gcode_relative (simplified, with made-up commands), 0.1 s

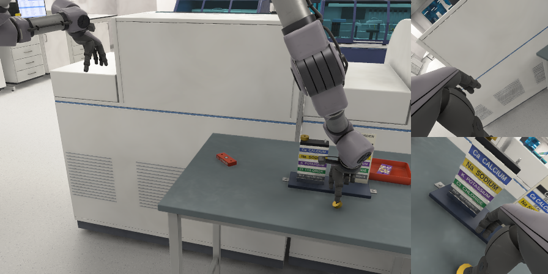R 274 -486 34, 0 0 -100, 100 7 0, 62, tips 14 8 124, 24 85 125, 5 85 125, -11 40 66, -27 38 59. L 397 395 360, 0 0 -100, -100 0 0, 96, tips 15 12 123, 26 -105 124, 5 -106 125, -16 -106 122, -40 -102 103. Base. Camera -785 -368 628, 89 26 -38, 27 -96 -1

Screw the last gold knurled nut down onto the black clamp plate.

T1 G91 G1 X0.0 Y0.0 Z0.0 A0.0 B0.0 C0.0 S62.4
